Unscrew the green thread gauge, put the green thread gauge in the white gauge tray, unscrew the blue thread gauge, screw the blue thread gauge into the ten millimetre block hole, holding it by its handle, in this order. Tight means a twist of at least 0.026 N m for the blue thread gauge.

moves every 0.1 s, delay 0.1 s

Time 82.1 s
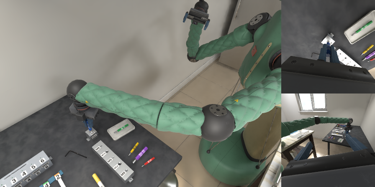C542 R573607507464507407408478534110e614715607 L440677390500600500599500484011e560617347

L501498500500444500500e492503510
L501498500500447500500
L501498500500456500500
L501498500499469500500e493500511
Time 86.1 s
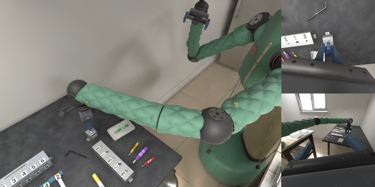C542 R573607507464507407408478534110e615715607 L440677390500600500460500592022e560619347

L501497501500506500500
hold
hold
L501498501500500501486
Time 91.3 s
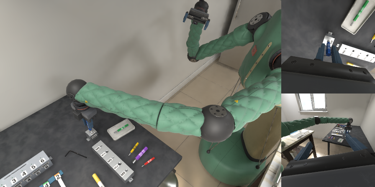C542 R573607507464507407408478534110e615715607 L439677390500600500572500430022e560617347

L501498501500555500500
L501498501500555500500e494503510
L502498501500556500500
L502497501500557500500
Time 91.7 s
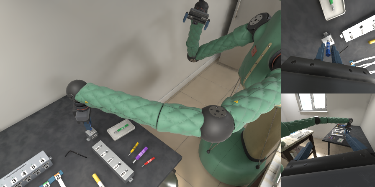C542 R573607507464507407408478534110e614715607 L439677390500600500497500400022e560617347

L501497501500557500500e494504510
L501498501499555500500
L502498501499556501500
L502499501500555500500e494505509
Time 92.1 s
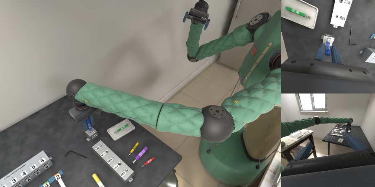C542 R573607507464507407408478534110e614715607 L439676390500600500424500435022e560618347

L501498500500556500500
L501497501500555500500
L502499501500556500500e494505509
L501498501500555500500
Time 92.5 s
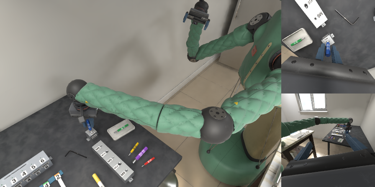C542 R573607507464507407408478534110e614715607 L439677390500600500401500513022e560619347

L501497501500556500500e494504510
L502498501500557500500
L501497501500547500500e494504510
L501498501500533500500
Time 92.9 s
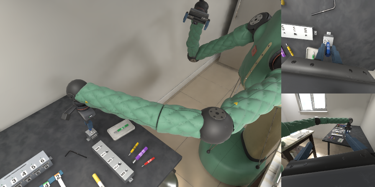C542 R573607507464507407408478534110e615715607 L439677390500600500443500582022e560619347

L501497501500520501500
L502498500500511501500
L502498500500505500500
L501498501500502500500
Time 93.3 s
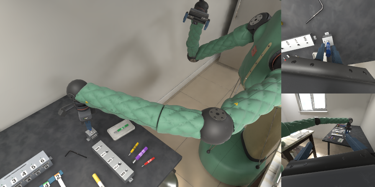C542 R573607507464507407408478534110e614715607 L439677390500600500467500594022e560620347

hold
L501498501500500500486
hold
hold
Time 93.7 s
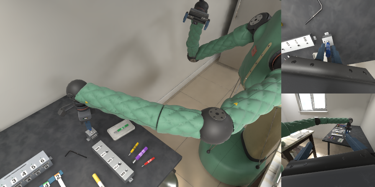C542 R573607507464507407408478534110e614715607 L439677390500600500468500595011e560620347

hold
hold
L502497501500485500500e493500510
L502497501500463500500
L502497501500450500500
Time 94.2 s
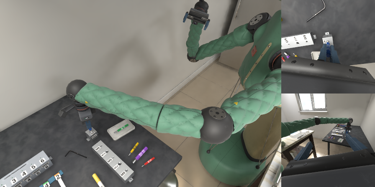C542 R573607507464507407408478534110e614715607 L439677390500600500453500588011e560619347

L502497501500445500500e494502509
L502497501500444500500
L501497502500445500500e493501511
L501497502500443500500
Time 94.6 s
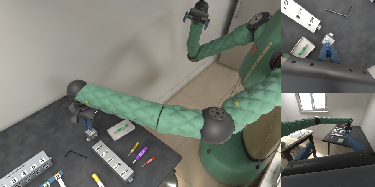C542 R573607507464507407408478534110e615715607 L439677390500600500403500526011e560619346

L501497502500445500500
L501497501500444500500e493502510
L501497501500444500500
L500497501500444500500e493500511
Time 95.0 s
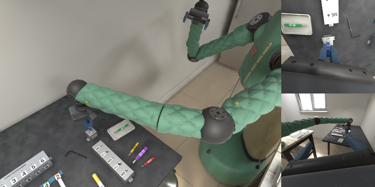C542 R573607507464507407408478534110e615715607 L440677390500600500416500445011e560619347

L500497501500445500500
L500497501500445500500
L500497501500444500500e492501511
L500497501500445500500
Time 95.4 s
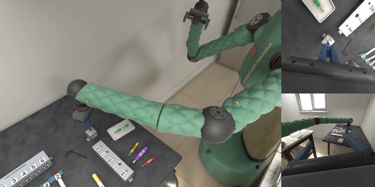C542 R573607507464507407408478534110e614715607 L440677390500600500475500403011e560618347

L500497501500444500500
L500497501500444500500e492502511
L500497500500445500500
L500497500500443500500e492502511
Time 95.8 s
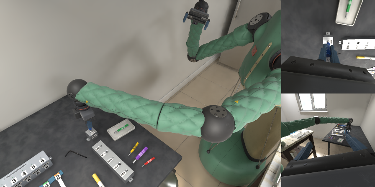C542 R573607507464507407408478534110e614715607 L440677390500600500563500422011e560617347

L500497500500443500500
L500497500500443500500e493499511
L500497500500445500500
L501497500500445500500
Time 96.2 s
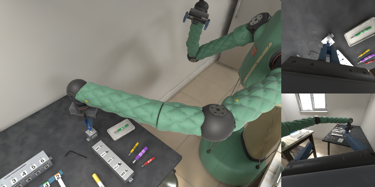C542 R573607507464507407408478534110e614715607 L440677390500600500600500496011e560616347

L501497500500445501500e494502508
L501497500500452500500
L501497500500464500500
L501497500500477500500
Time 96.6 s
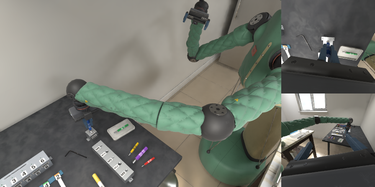C542 R573607507464507407408478534110e615715607 L439677390500600500576500565011e560616347

hold
hold
L502498500500500500511
hold
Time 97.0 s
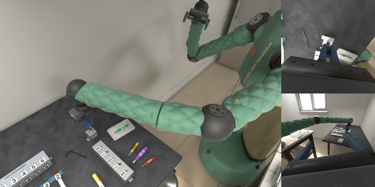C542 R573607507464507407408478534110e615715607 L439677390500600500566500575011e560616347

hold
hold
hold
L501498501499515500500e493501511
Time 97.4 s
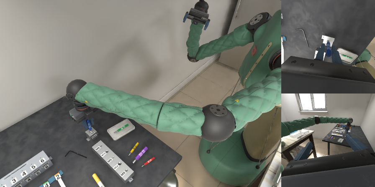C542 R573607507464507407408478534110e615715607 L439677390500600500566500575022e560616347

L501497501499537500500
L501497501500551500500
L502498501501555500500e493506509
L502498500500556500500
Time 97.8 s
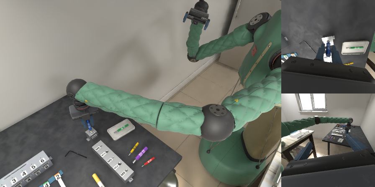C542 R573607507464507407408478534110e614715607 L439676390500600500593500537022e560616347

L501497501500556500500e494504510
L501499501500556500500
L501497501500555500500e493505510
L502498501500556500500
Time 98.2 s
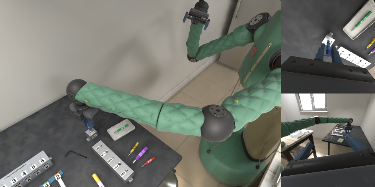C542 R573607507464507407408478534110e614715607 L439677390500600500585500447022e560617347

L501497501500556500500e494503510
L501499501500555500500
L501497501500555500500
L502498501500555500500e494503509
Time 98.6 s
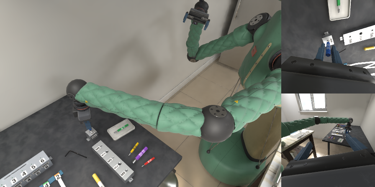C542 R573607507464507407408478534110e614716607 L439676390500600500518500402022e560617347

L502498501500556500500
L501497501500555500500
L501498501500556500500e494504510
L502499501499555500500
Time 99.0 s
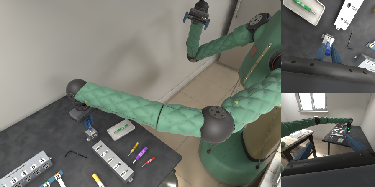C542 R573607507464507407408478534110e614715607 L439676390500600500439500421022e560618347

L502498501499556500500
L502498501500555500500e494505509
L501498500500555500500
L501497500500557500500
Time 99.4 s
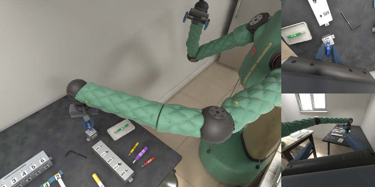C542 R573607507464507407408478534110e614715607 L439676390500600500400500493022e560618347

L501498501500555500500e493505510
L501498501500555500500
L502497501500556500500e493502510
L502499501500547500500
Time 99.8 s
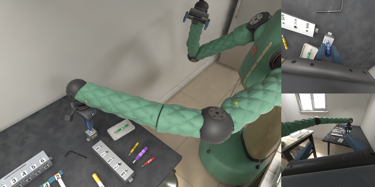C542 R573607507464507407408478534110e615715607 L439676390500600500428500569022e560619347

L501497501500533501500
L501497501500520500500
L502498501500511500500
L501498501500506500500
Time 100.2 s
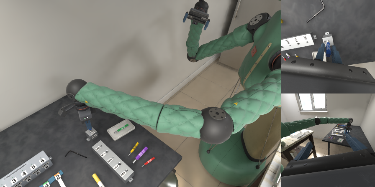C542 R573607507464507407408478534110e614715607 L439676390500600500465500594022e560619347

hold
hold
L502498501500500501486
hold
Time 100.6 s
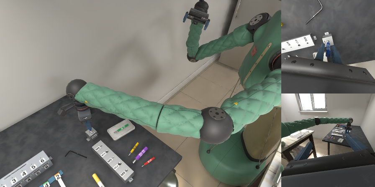C542 R573607507464507407408478534110e614715607 L439676390500600500468500595022e560620347

hold
hold
hold
L501497501500485500500e492501511
L501497501500463500500
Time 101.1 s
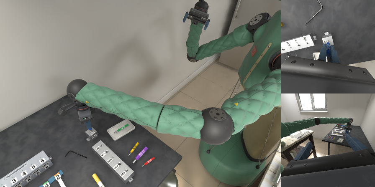C542 R573607507464507407408478534110e614715607 L439677390500600500466500594011e560620347

L501497501500449500500e494501510
L501497501500445500500
L501497501500444500500e494502510
L501497501500444500500
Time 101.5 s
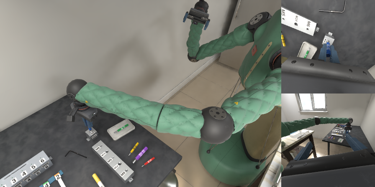C542 R573607507464507407408478534110e615715607 L439676390500600500411500545011e560619347

L501497501500444500500e494502510
L501497501500444500500
L501497501500444500500e494501510
L501497501500445501500
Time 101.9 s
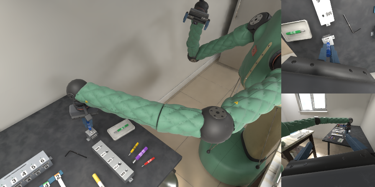C542 R573607507464507407408478534110e615715607 L440676390500600500407500463011e560619347

L501497501500445500500e494501510
L500497501500445500500
L500497501500445501500
L500497501500444501500e494501509
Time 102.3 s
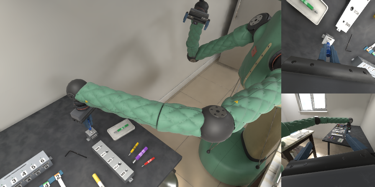C542 R573607507464507407408478534110e614716607 L440676390500600500465500406011e560618347

L500497501500445500500
L500497501500445501500
L500497501500444501500e494501509
L500497500500443500500
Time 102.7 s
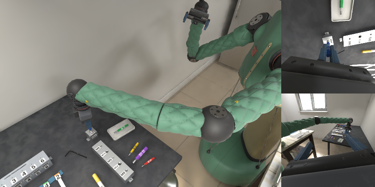C542 R573607507464507407408478534110e614715607 L440676390500600500546500411011e560618347

L500497500500445500500
L500497500500445500500e494501510
L500497500500443500500
L501497500499444500500
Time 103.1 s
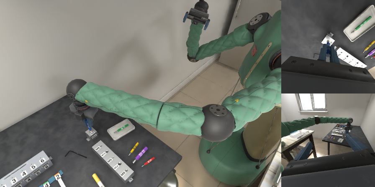C542 R573607507464507407408478534110e614715607 L440676390500600500593500464011e560616347

L501497500499445500500e495503509
L501497500500444500500
L501497500500451500500e494499510
L501497500499463500500
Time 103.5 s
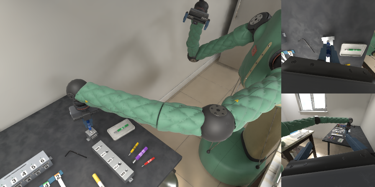C542 R573607507464507407408478534110e615715607 L439676390500600500584500554011e560616347

L501497500499478500500
L501497500500491500500
hold
hold
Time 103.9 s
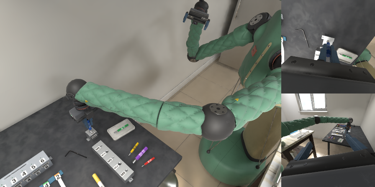C542 R573607507464507407408478534110e614715607 L439676390500600500566500575011e560615347

L502498501500500500500
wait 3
L502498501500500500511
hold
hold
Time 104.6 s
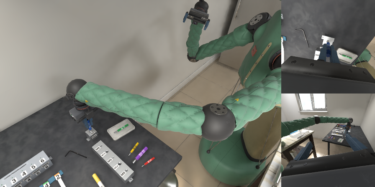C542 R573607507464507407408478534110e614715607 L439676390500600500566500575017e560615347

hold
L501498501500503500500
L501498501500520500500
L501497500499541500500
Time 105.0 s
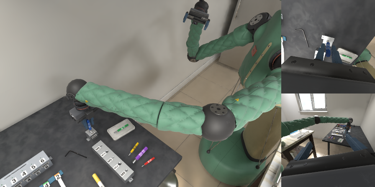C542 R573607507464507407408478534110e614715607 L440676390500600500567500574022e560615347

L501497500499551500500e494503510
L501498501500552500500
L501497501500553500500
L501498501500553500500e493506510
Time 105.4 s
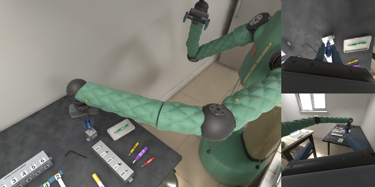C542 R573607507464507407408478534110e614715607 L439676390500600500597500525022e560616347

L501498501500552500500
L501497501500553500500e493504510
L502498500500554500500
L502498501500553500500e494505509
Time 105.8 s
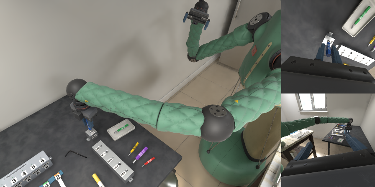C542 R573607507464507407408478534110e615715607 L439676390500600500580500439022e560617347

L502499501500553500500
L501498501500552500500e493505510
L501497501500553500500
L501497501500552500500e494503510
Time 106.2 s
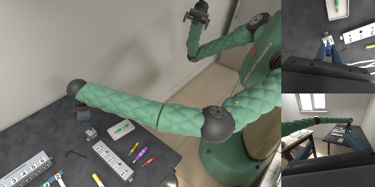C542 R573607507464507407408478534110e614715607 L439676390500600500512500401022e560618347

L502498501500552500500
L502498501499552500500
L501499501499553500500e494505510
L501498501500553500500
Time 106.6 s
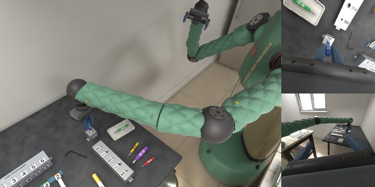C542 R573607507464507407408478534110e614715607 L439676390500600500446500416022e560618347

L501497501500552500500e494501510
L502498500500551500500
L501497501500541500500
L501498501500527500500
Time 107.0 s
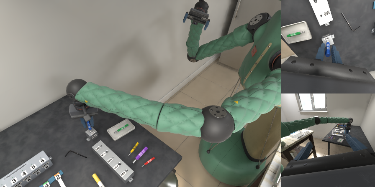C542 R573607507464507407408478534110e614716607 L439676390500600500401500489022e560618347

L501498501500517500500
L502498500500510500500
hold
hold
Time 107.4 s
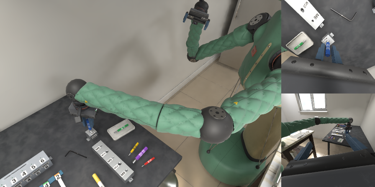C542 R573607507464507407408478534110e614715607 L439676390500600500402500519022e560619347

L501498501499500501486
hold
L501497501500500500500
L501497501
